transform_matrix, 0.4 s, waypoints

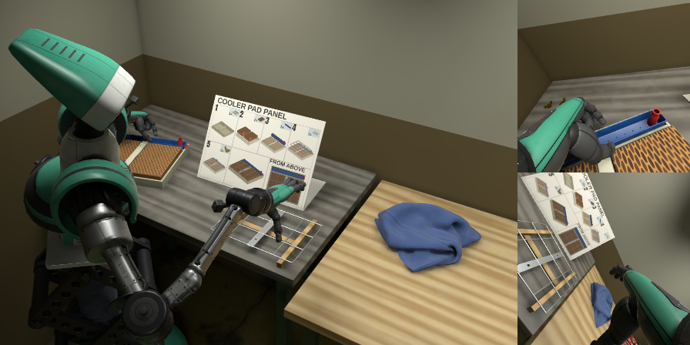R 513 -206 1031, 51 -1 -86, 50 82 28, 96, tips 15 -33 109, 21 127 110, 4 128 111, -12 128 107, -30 122 87. L 219 586 880, 40 -26 -88, -50 -86 2, 22, tips 14 -22 125, 14 -73 126, 6 -45 63, -10 -43 56, -22 -42 51. Base. Camera 154 -1272 1923, 21 80 -56, 97 -26 -1
right matrix: -0.700 0.505 0.505 0.513 0.579 0.815 -0.013 -0.206 -0.419 0.283 -0.863 1.031; gripper: 0.096; thumb: 0.015 -0.033 0.109; index: 0.021 0.127 0.110; middle: 0.004 0.128 0.111; ring: -0.012 0.128 0.107; little: -0.030 0.122 0.087
left matrix: 0.767 -0.504 0.396 0.219 -0.435 -0.863 -0.257 0.586 0.471 0.025 -0.882 0.880; gripper: 0.022; thumb: 0.014 -0.022 0.125; index: 0.014 -0.073 0.126; middle: 0.006 -0.045 0.063; ring: -0.010 -0.043 0.056; little: -0.022 -0.042 0.051
base: 0.000 0.000 0.000

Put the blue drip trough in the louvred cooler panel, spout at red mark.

right matrix: -0.701 0.507 0.502 0.512 0.579 0.815 -0.013 -0.206 -0.415 0.282 -0.865 1.031; thumb: 0.015 -0.034 0.108; index: 0.021 0.128 0.109; little: -0.030 0.123 0.086
left matrix: 0.768 -0.505 0.395 0.218 -0.435 -0.863 -0.257 0.585 0.471 0.026 -0.882 0.887; gripper: 0.029; thumb: 0.015 -0.015 0.124; middle: 0.006 -0.044 0.063; little: -0.021 -0.041 0.051
base: 0.000 0.000 -0.001
